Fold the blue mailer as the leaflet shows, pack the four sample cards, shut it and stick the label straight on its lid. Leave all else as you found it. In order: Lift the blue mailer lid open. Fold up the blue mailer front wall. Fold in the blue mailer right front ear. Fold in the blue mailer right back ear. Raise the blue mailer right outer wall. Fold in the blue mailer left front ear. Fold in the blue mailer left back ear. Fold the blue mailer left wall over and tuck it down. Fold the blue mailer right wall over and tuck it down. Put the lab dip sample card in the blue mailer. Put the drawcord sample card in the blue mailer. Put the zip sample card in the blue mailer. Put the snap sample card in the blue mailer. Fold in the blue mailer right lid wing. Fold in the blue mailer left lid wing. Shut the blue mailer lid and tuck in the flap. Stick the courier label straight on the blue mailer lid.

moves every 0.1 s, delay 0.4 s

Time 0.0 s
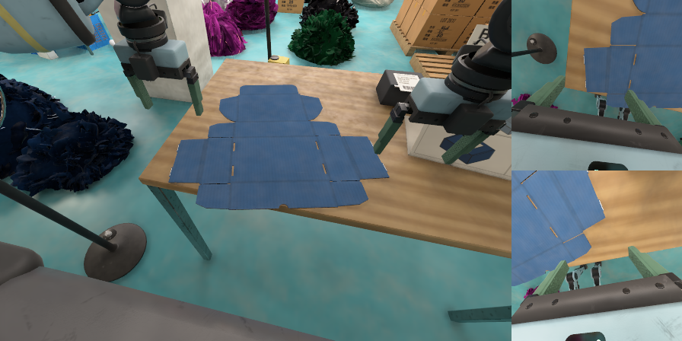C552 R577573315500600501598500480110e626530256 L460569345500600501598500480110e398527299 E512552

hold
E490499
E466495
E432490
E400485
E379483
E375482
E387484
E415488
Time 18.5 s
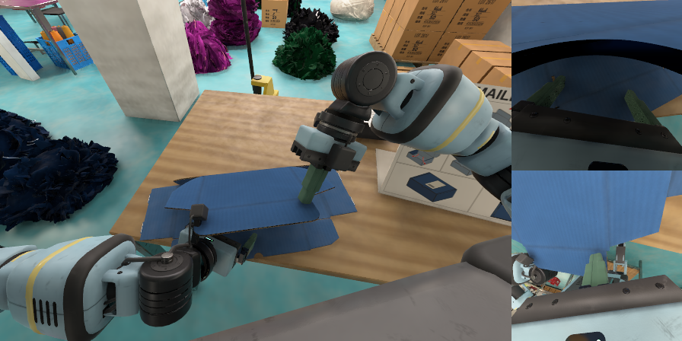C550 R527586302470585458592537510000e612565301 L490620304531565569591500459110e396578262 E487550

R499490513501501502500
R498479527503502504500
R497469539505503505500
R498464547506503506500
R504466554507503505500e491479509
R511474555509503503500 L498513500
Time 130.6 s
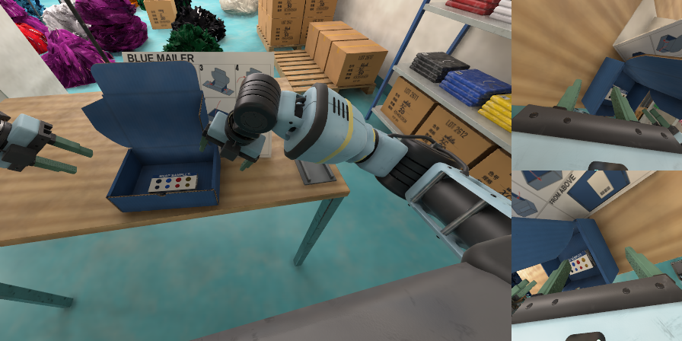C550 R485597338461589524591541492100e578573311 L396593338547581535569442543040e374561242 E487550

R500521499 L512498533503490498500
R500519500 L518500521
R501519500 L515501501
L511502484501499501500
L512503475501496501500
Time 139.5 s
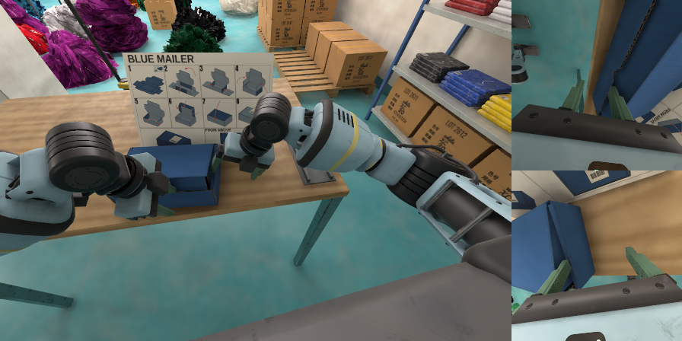C550 R489609337459590514591540509101e583578308 L456603312515595527488474596045e386573255 E487550

L498464510488502499500
L498481520488502499500
L498502526489502499500e513486516
L498519517492502499500e505490507
L498527504496501500500e499502499
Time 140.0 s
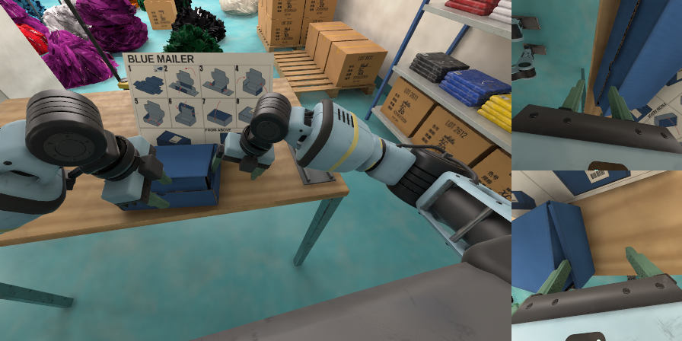C550 R489609337459590514591540509101e583578309 L456593312516597519489482598045e388568260 E487550

L499529498498500500500
R502515500 L499526498
R502506499 L499523498
R502496499500501493500 L499521499
R502486498500502494500 L500513500
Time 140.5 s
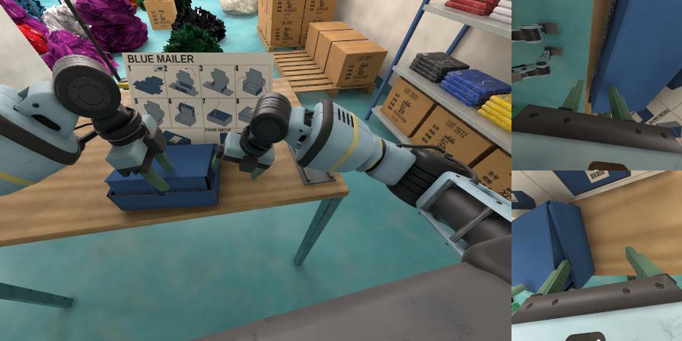C550 R489609337459590514591540509101e583578308 L455594319517599502493499600045e393562266 E487550

R505478499498504497460 L500502500
R516481500492511499460 L499489502501503500500
R527487500486519500460e517493499 L498475505503507501485
R534490500483523501460 L497471509508516502500
R536491500482525501460 L496478511513525502500
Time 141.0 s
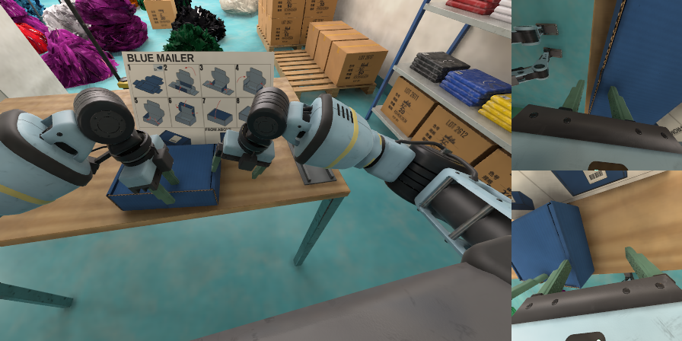C550 R490605336464592514593536507100e582576309 L456603318517598502492499600044e393567263 E487550

R536493499482525502464 L495484512515529503500
R535492499482525502500 L494487512516530503500e491491494
R535492500481525501500 L495489512516530504500
R534492501481525502500 L495490511516530505500
R535493500481524502500 L495491511516529506500
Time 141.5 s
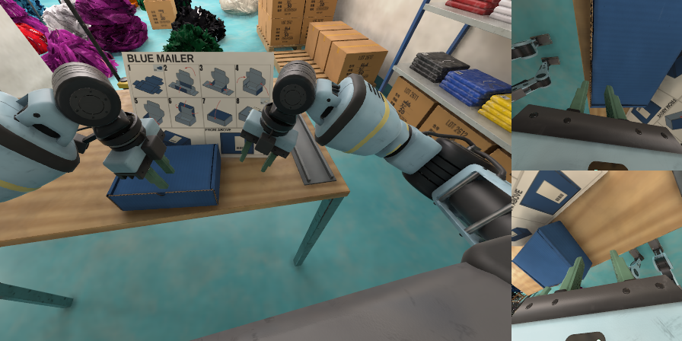C550 R504598336465594503588533467041e590573308 L454593321516598510516488598030e391562264 E487550

R534492500482524502500 L495492512516528508500
R531492501484522501500 L495493512516528509500
R525494501486518501500e520494490 L494494511516528510500
R514497500492511501500 L494495511517527512500
R505499500 L494496511517526513500
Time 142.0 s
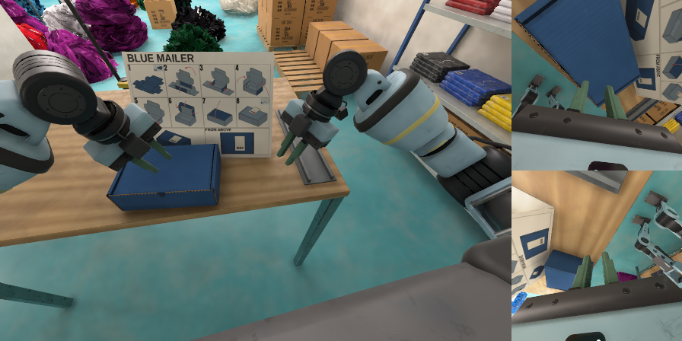C550 R523593336459590488560516421019e605573302 L451587328519594530566466566030e387559261 E487550

L495497511517526514500e492497491
L495498511516526515500
L495498511516525516500
L494500511517524517500
L495500511517523518500
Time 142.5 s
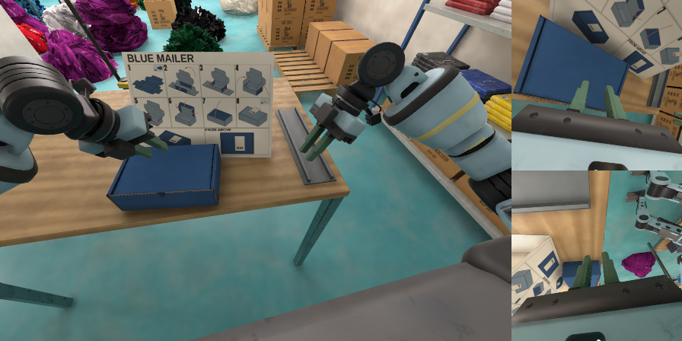C550 R534590336453586482535500406019e614572298 L448584334520585548595471513030e383559256 E487550

L495501510517522519500
L495502510517521520500
L495502510517521520500
L495502510517521521500e494498492
L495502509516519519500e494496492
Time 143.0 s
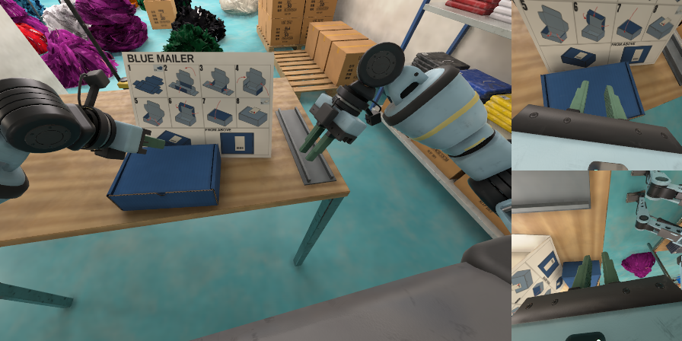C550 R534591336453587482536500407019e614572298 L445583341521573566591510460030e379559251 E487550

L497501506510511512500e497499495
L499500502503504504500
hold
hold
hold
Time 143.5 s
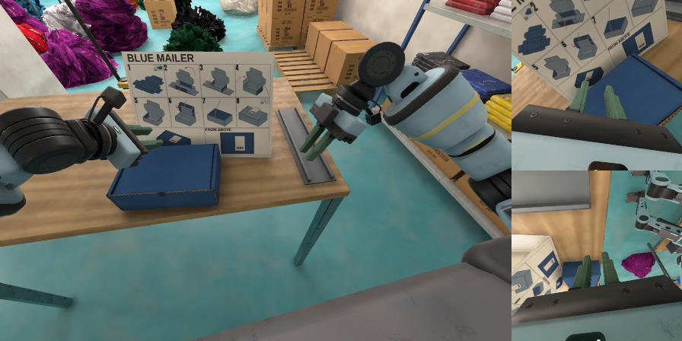C550 R534590336453587482536500407019e614572298 L443584345523559577562552441030e377558247 E487550

hold
L501499499
hold
hold
hold
B501501500
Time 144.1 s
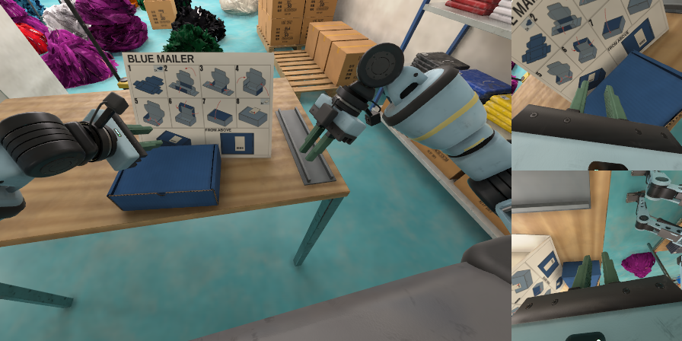C550 R534591336453587482536500407019e614572298 L443584346524558578558556441030e376559247 E487550

B501503499
B502506497
B503510495
B505514494
B506517493
B507520492
B508522490
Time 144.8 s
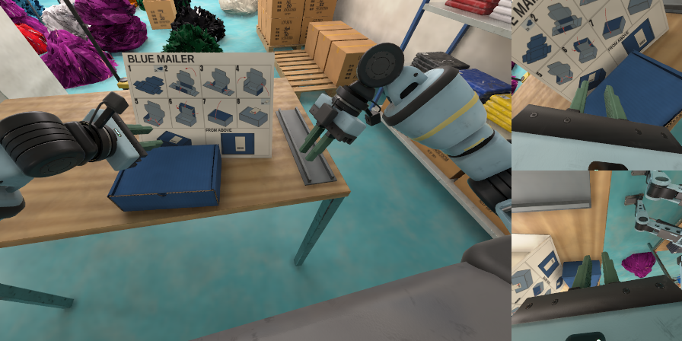C550 R534591336453587482536500407019e613572298 L443584346524558578558556441030e376559247 E487550

B509525489
B509527488
B510530487
B511532486
B512534485
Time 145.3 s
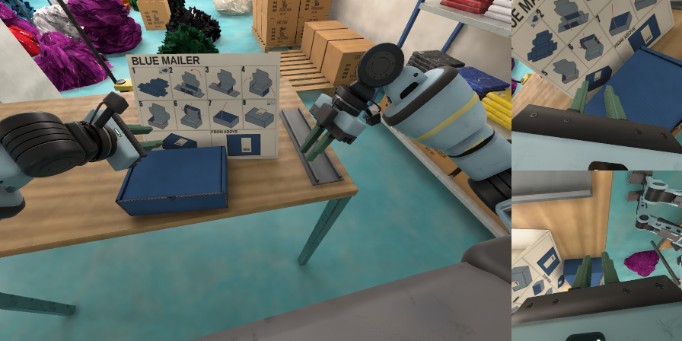C550 R534591336453587482536500407019e612572298 L443584346524558578558556441030e375559248 E487550

B513535484
B513536484
B513537483
L500500499 B513538483
B514539483
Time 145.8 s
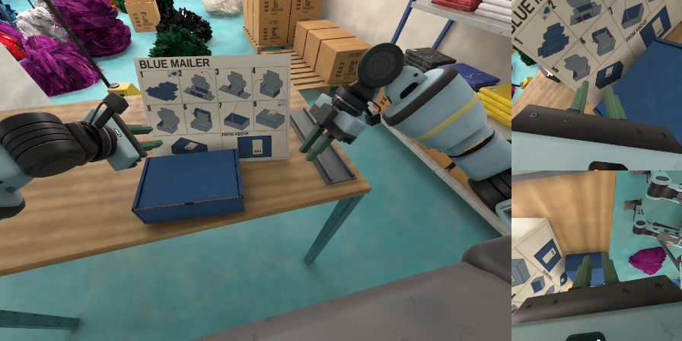C550 R534591336453587482536500407019e614572298 L443584346524558578558556441030e376559247 E487550

B514539483
B514538483
B513538483
B513537484
B512536484
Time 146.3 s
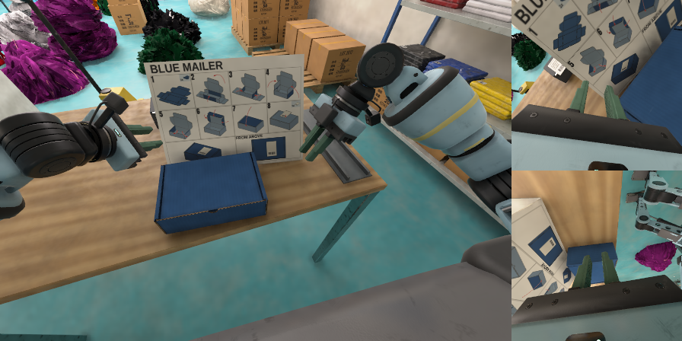C550 R534591336453587482536500407019e614572298 L443584346524558578558556441030e376559247 E487550

B512534485
B512532486
B511530487
B510529487
B509526488
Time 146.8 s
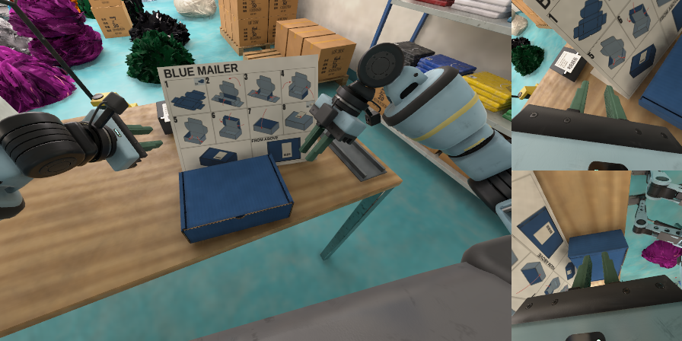C550 R534591336453587482536500407019e614572298 L443584346524558578558556441030e376559247 E487550

B508523490
B507521491
B506518492
B505514493
B504511495
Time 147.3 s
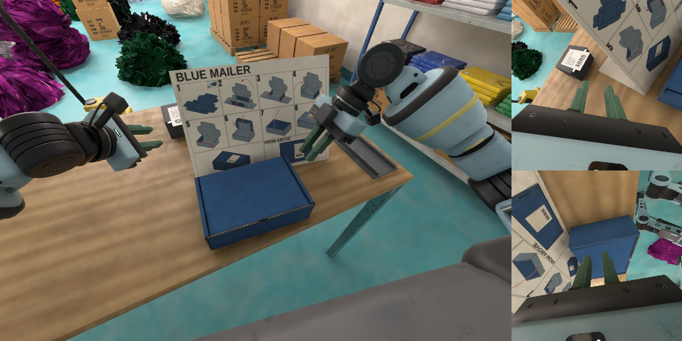C550 R534591336453587482536500407019e614572298 L443584346524558578558556441030e377559247 E487550

B503508497
B501505498
hold
hold
hold
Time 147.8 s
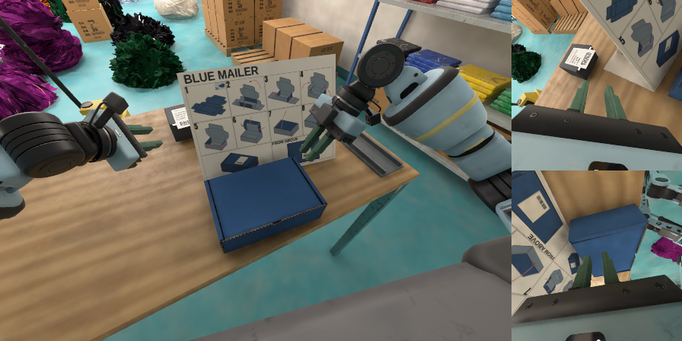C550 R534591336453587482536500407019e614572298 L443584346524558578558556441030e376559247 E487550

hold
hold
hold
hold
L502503511502502503500
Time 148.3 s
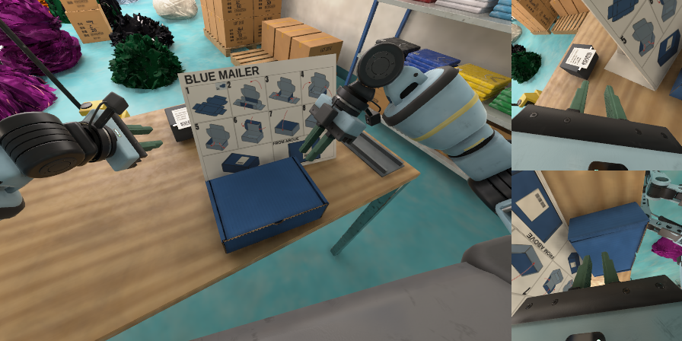C550 R534591336453587482536500407019e613572298 L443584346524558578558556441030e376559247 E487550

L504507523505504507500
L507511535507506510500
L508512542508508513500
L509513544509508513500
L508512542509507513500
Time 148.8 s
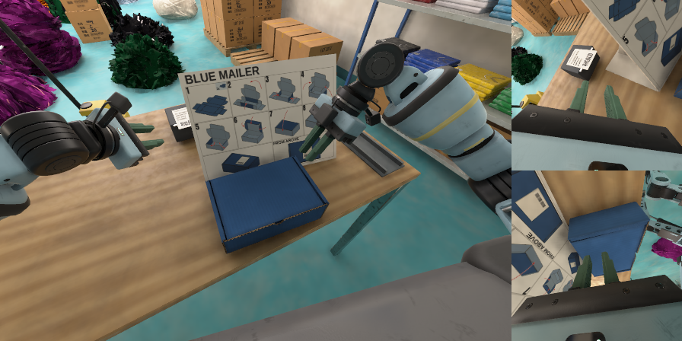C550 R534591336453587482536500407019e614572298 L443585349523557579555559441030e377559248 E487550

L506510533507506510500e520501520
L504506524505504507500e514499513
L502503512503502504500e508500507
hold
hold
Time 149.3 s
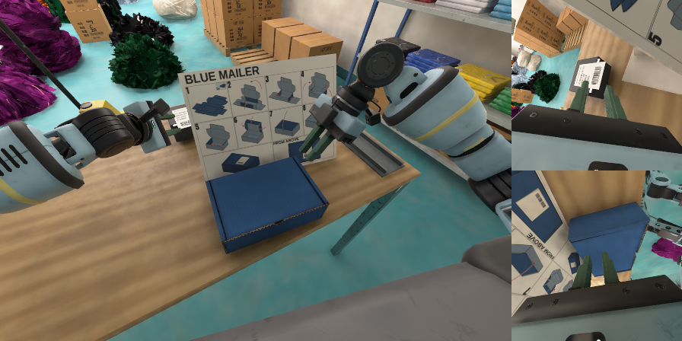C550 R534591336453587482536500407019e614572298 L448591371522550584532577445030e388562261 E487550

hold
hold
L500506502508501504500
L501513504516501508500
L502517504518501509500
L503514505518501508500
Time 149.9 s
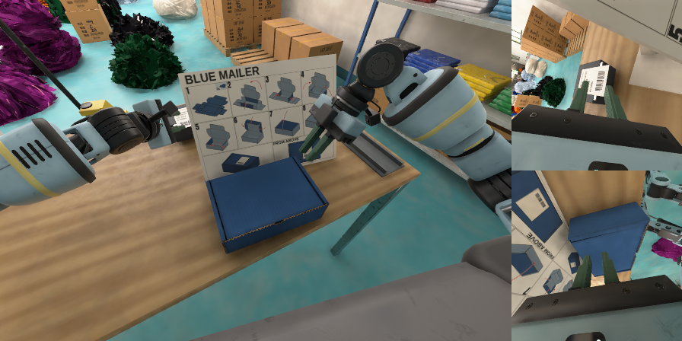C550 R534591336453587482536500407019e614572298 L448593375522548585526581447030e392562265 E487550

L503512509514501506500
L503510512509501504500
L503506514505500502500
L503505513502500501470
L502502508
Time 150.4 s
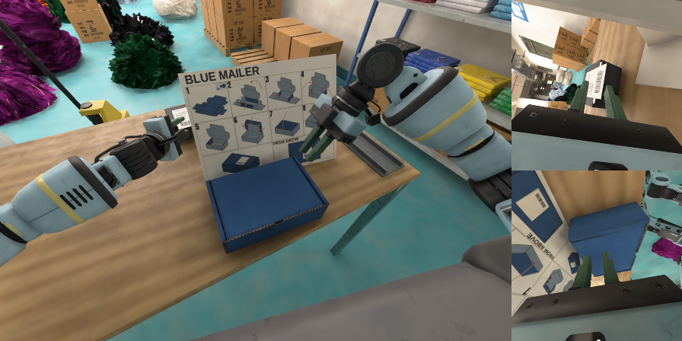C550 R534591336453587482536500407019e614572298 L449599378519527595514595471030e395577262 E487550

L500501503
hold
hold
hold
L500501500
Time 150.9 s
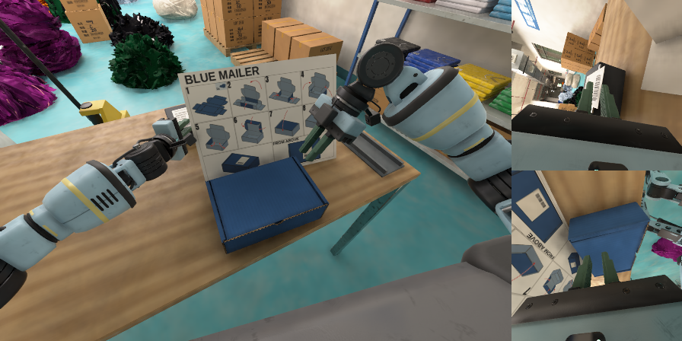C550 R534591336453587482536500407019e614572298 L451602384519521596511597477008e402583264 E487550

L499493501
L498482503
L497472506
L497468506
L495462501
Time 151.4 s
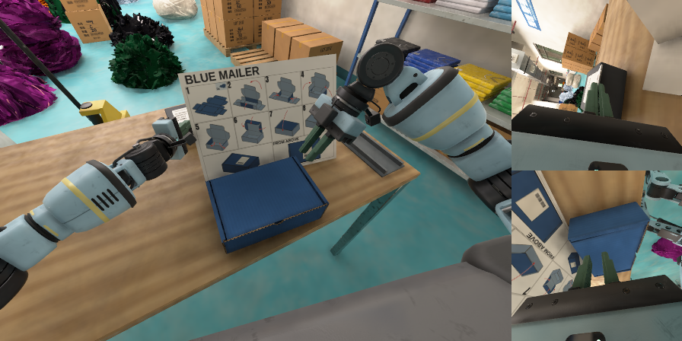C550 R534591336453587482536500407019e614572298 L451601384519520596511597477000e402583264 E487550

L493461492
L484471474
L478486457499499500500e463491469
L487494449500496500500e469500468
L502497450500494500500
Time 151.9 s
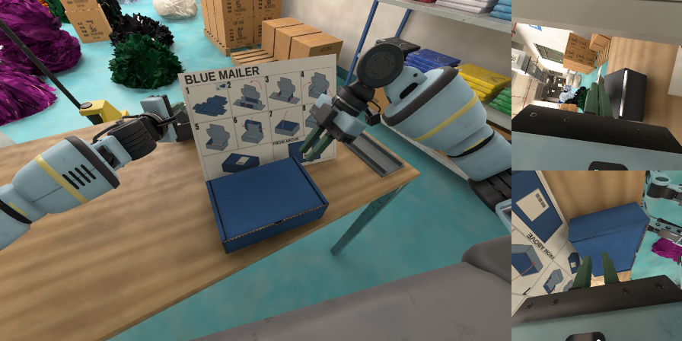C550 R534591336453587482536500407019e614572298 L449584385519521596511597477000e398572266 E487550

L510499460500493500500
L511499473500494499500
L507500486
hold
hold
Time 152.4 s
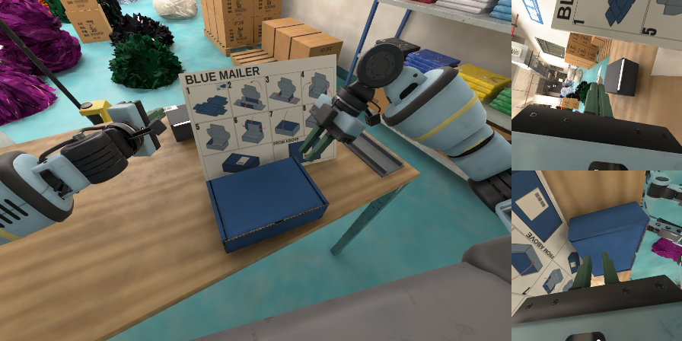C550 R534591336453587482536500407019e614572298 L444578362512522597512597477000e384569254 E487550

hold
hold
hold
L508501488500498500500
L517501474500495500500
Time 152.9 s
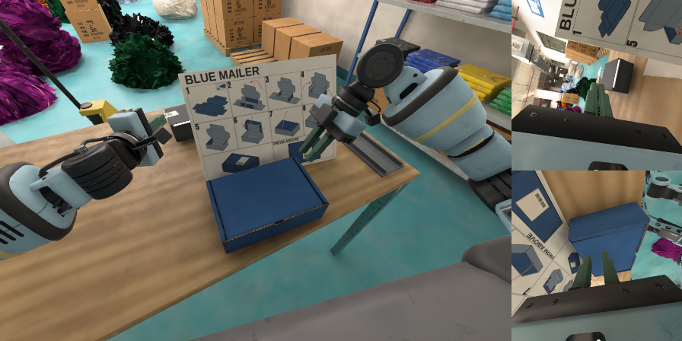C550 R534591336453587482536500407019e614572298 L446578357509521597514596478000e383571252 E487550

L525501462500493500500e509512505
L530502454500492501500e515515510
L533502451500491501500e523519515
L536502452501492500500e531521519
L542502456501495500500e538520523
L548503462500499500500e544520524
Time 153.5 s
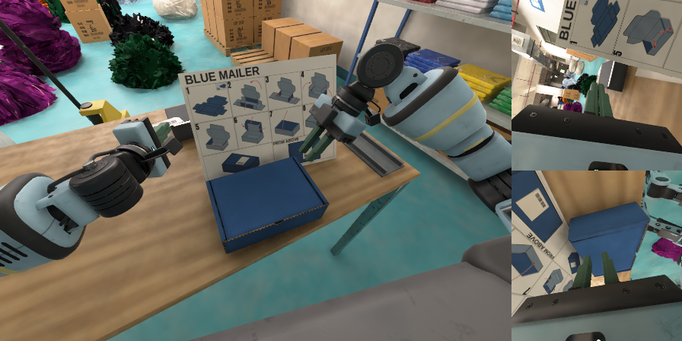C550 R534591336453587482536500407019e614572298 L453578347503522598515596478000e385575253 E487550

L554503472500504500500e547516523
L560503480500508500500e546511521
L563503488500512500500e543506518
L565503493499515500500e539503515
L562504496499516500500e534502512
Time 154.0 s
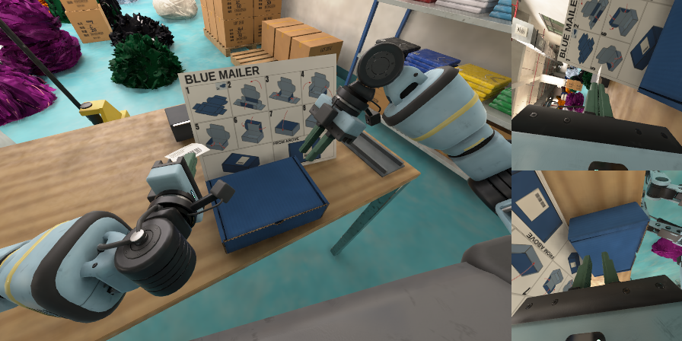C550 R534591336453587482536500407019e614572298 L474579322493521598516597480000e402585263 E487550

L556505496500514500500e529501509
L538511497500510500500e518503503
L519516499500506500500e506505498
L506512500
hold
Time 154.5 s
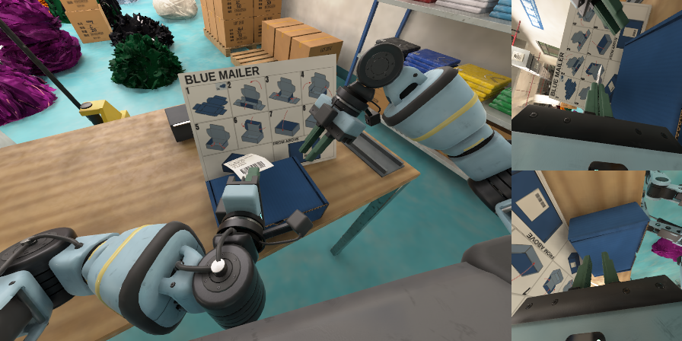C550 R534591336453587482536500407019e614572298 L508581315515522596511597477000e425588272 E487550

hold
L500500500
hold
hold
L499503497500501499500
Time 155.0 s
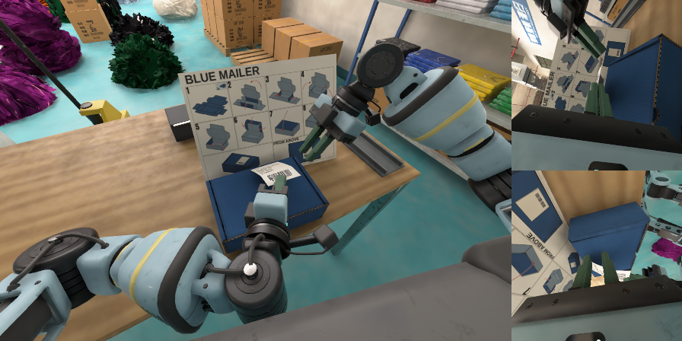C550 R534591336453587482536500407019e614572298 L519586315524521595509597476000e430590272 E487550

L498506494
L497507492500502500500
L497507493
L498508496
L500507498
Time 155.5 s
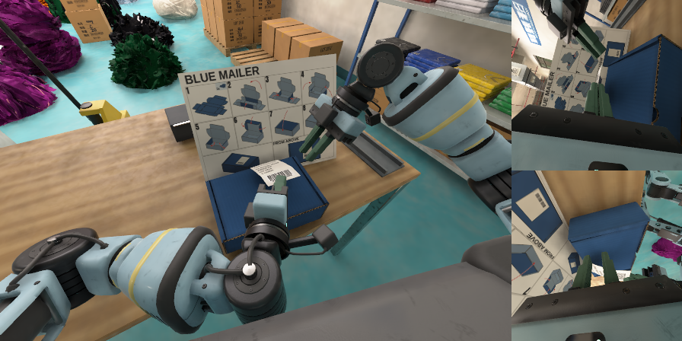C550 R534591336453587482536500407019e614572298 L518587314525521594509597476000e429591272 E487550

L501509498
R498500499 L501512496
R489503496 L502514495
R478506492499500501500 L502513495e500504497
R466508487499500502500 L501514496e500503498
